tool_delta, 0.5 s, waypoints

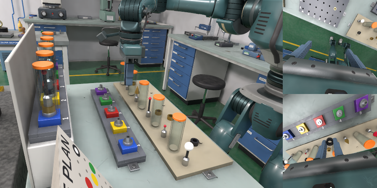R -23 233 603, 1 100 0, -24 0 97, 21. L 337 54 262, 0 100 0, -51 0 86, 110. Base. Camera 1213, 4 42 91, 100 -8 0

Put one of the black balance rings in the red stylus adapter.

R556471546500501500497 L500500500
